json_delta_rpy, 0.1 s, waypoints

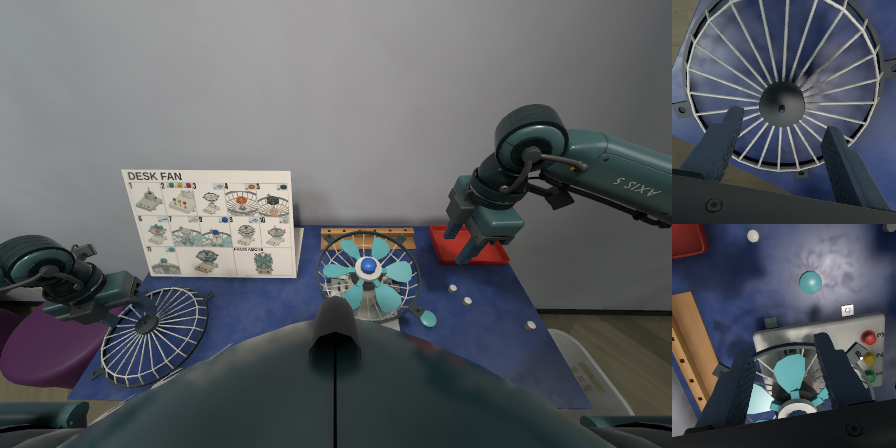R 357 -226 1050, -1 0 -100, -100 -4 1, 47. L 284 433 904, -1 1 -100, 33 -95 -1, 62. Base. Head 0 48. Camera 108 0 1387, 67 0 -74, 0 -100 0

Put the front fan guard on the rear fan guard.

{"right": {"position": {"x": -2.9, "y": -43.3, "z": -4.7}, "rotation": {"roll": 0.0, "pitch": -0.1, "yaw": 34.8}}, "left": {"position": {"x": 0.0, "y": 0.6, "z": 0.9}, "rotation": {"roll": 0.0, "pitch": -0.1, "yaw": 0.5}}, "base": {"forward": -0.1, "left": 0.1, "turn_left": 0.0}, "head": {"pan": -0.6, "tilt": -0.2}}
